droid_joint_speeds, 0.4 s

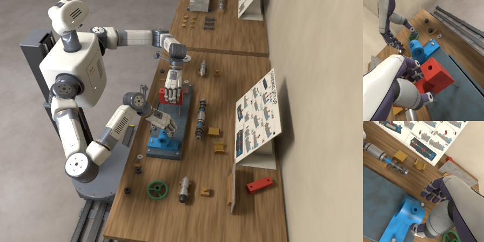R joints 65 59 -55 130 -123 88 -117, 487 -203 154, -1 8 -100, 100 1 -1, 59, tips 15 10 125, 21 84 125, 4 84 126, -12 84 121, -28 86 109. L joints 76 30 -65 100 97 -76 -28, 488 7 165, 2 0 -100, 8 100 0, 28, tips 19 -31 125, 24 -75 126, 3 -74 125, -12 -85 121, -28 -87 109. Torso joints 639. Base. Camera 689 -1043 1145, -9 67 -74, 99 14 0

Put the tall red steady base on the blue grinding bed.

[0.00, 0.00, 0.00, 0.00, 0.00, 0.00, 0.00, 0.39, 0.000, 0.000, 0.000, 0.000, 0.000, 0.000, 0.000, 0.000, 0.000, 0.000, 0.000, 0.000, 0.000, 0.000, 0.000, -0.04, 0.00, -0.02, 0.00, -0.03, 0.03, -0.02, 0.86, 0.000, 0.000, 0.000, 0.000, 0.000, 0.000, 0.000, 0.000, 0.000, 0.000, 0.000, 0.000, 0.000, 0.000, 0.000, 0.000, 0.000, 0.000, 0.000]
